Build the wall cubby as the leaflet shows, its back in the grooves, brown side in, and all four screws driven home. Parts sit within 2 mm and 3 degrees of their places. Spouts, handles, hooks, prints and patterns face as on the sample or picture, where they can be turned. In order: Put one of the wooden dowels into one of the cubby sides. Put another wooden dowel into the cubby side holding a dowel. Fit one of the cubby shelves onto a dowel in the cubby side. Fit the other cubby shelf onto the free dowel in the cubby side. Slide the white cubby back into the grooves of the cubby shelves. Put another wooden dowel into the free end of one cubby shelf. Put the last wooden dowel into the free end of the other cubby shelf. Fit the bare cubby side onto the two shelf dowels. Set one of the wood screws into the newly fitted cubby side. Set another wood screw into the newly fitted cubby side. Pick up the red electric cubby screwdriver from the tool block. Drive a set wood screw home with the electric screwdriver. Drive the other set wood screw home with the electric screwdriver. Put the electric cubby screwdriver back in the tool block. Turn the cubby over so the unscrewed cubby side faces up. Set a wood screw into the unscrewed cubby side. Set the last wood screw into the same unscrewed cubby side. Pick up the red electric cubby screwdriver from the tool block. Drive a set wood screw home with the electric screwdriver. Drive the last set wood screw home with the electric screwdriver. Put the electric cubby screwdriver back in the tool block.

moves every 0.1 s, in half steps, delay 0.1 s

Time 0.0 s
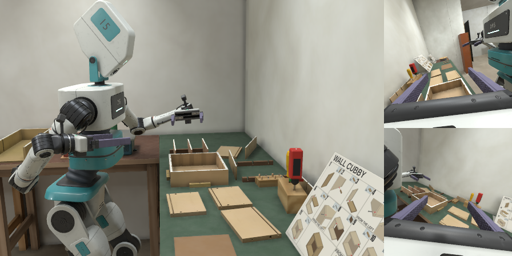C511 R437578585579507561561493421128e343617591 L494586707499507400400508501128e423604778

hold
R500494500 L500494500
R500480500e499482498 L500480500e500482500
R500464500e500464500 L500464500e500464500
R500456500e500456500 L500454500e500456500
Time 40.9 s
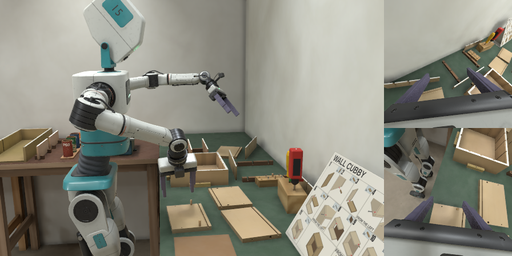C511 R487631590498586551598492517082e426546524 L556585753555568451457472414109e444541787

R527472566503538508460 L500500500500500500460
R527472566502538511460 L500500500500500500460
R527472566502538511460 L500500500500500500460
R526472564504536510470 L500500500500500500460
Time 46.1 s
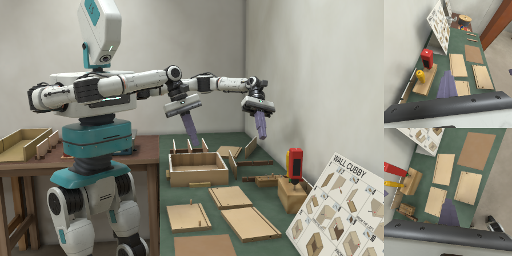C511 R503587585532594486407528475000e417532558 L567585603500568427407472475000e518541710

L502500503 B499500477
R501500502 L502500503 B499500487
R502500503 L500500504 B498500497
B494500509
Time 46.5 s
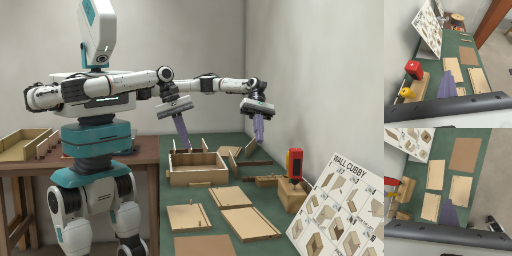C511 R497587577531594483406528482000e409532557 L562585591494568427406472482000e521541700

L501500502 B487500523
R499498503 L500498504 B478500536
B471499547
R499498506 L499498506 B465498557
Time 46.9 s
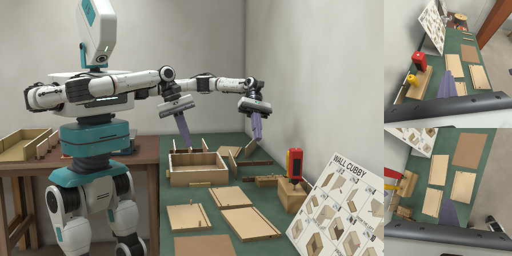C511 R499587588531594485407527476000e412532563 L563586606499568427407472476000e515541713

L499498503 B460497565
B456497570
L499498503 B454497573
R500498500 B454497574
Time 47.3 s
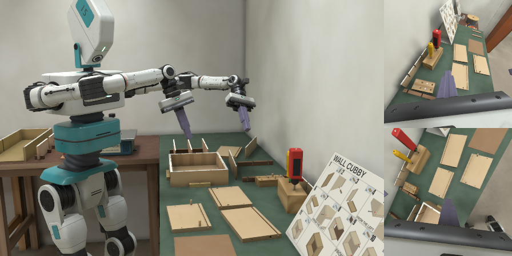C511 R498587622534594491413527458000e418532580 L558585652513568428413472459000e490541747

B456497573
B458497569
B462498562
B467498553
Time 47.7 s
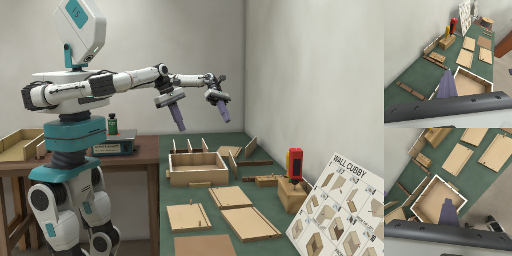C511 R489587660535594499425527440000e421532601 L541585703529568432425472440000e454541780

B474499543
R502502496 L501502494 B481499531
B489500518
R502502496 L504502495 B498500508
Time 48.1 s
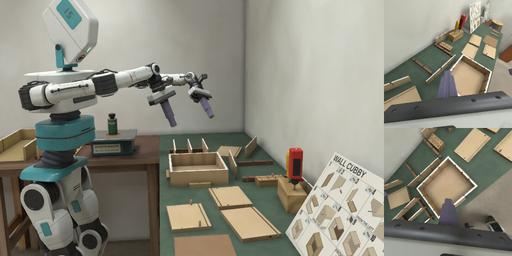C511 R480586681535594503433527431000e420532614 L526585729537568436433472431000e428541796

L504502495 B508500510
B519500523
L502502503 B530501539
R500502504 L502502506 B539502551
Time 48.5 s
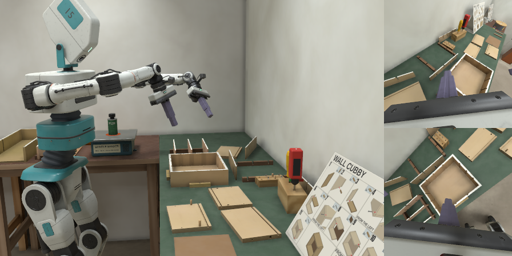C511 R482586686535594506437528428000e426532616 L525585737540568439437472428000e426541799

B546503560
L501502502500500500500 B551503567
R501500502 B554504571
L499502503 B554504571
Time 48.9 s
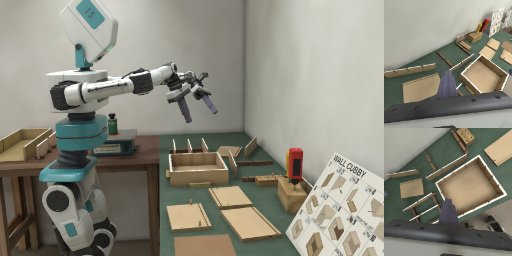C511 R500587709533594512450528418000e457532630 L533585767551568447451473417000e425541810

B551503567
B546503560
B539502551
L499498498 B529501539
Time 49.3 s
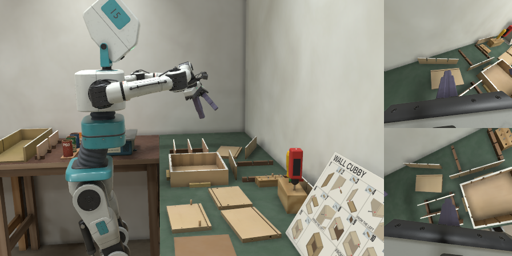C511 R515587739530594518468527409000e489532653 L536585802560568459469472409000e420541822

L501498497 B519501526
R498498497 B508501511
R500498496 L500498496
hold
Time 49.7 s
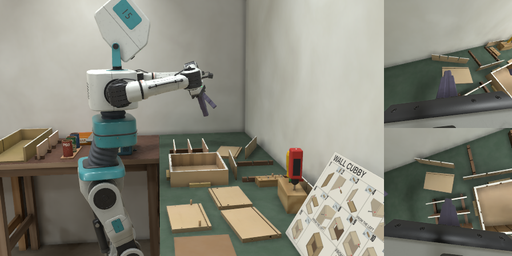C511 R520587752528594520476527407000e501532664 L535585817564568464477472407000e418541826

hold
hold
hold
hold
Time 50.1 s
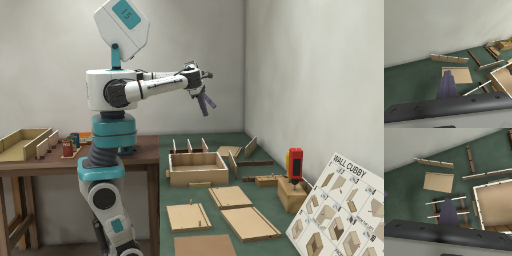C511 R519587751528594520476528407000e500532663 L535585816564568464476472407000e418541826

hold
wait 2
R500508500e500508500 L500508500e500508500
R500520500e500522500 L500522500e500522500
R500536500e500536500 L500536500e500536500
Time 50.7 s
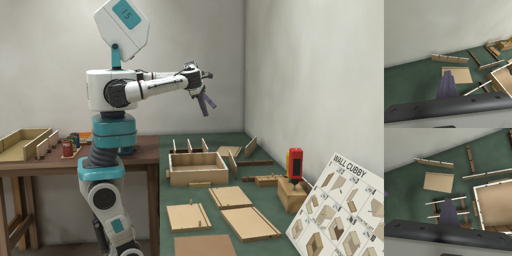C511 R519587751528594521476528407000e500533663 L535586816564568464476473407000e418542826

R500548500e500544500 L500546500e500544500
R500556500e502550499 L500554500e500548500
R500548500e502544499 L500548500e500544500
R500536500e500534500 L500536500e500536500
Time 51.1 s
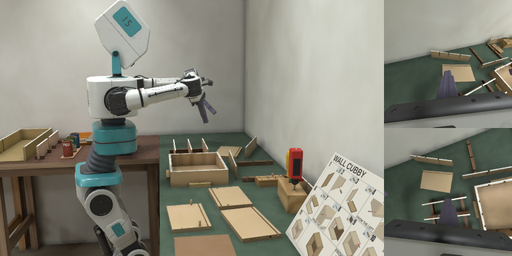C511 R519597751528594520476528407000e501542663 L535596816564568464476472407000e418551826

R500532500e500534500 L500532500e501532497
R500534500e500536500 L500536500e500534500
R500534500e500534500 L500534500e500534500
R500534500e500534500 L500534500e500534500
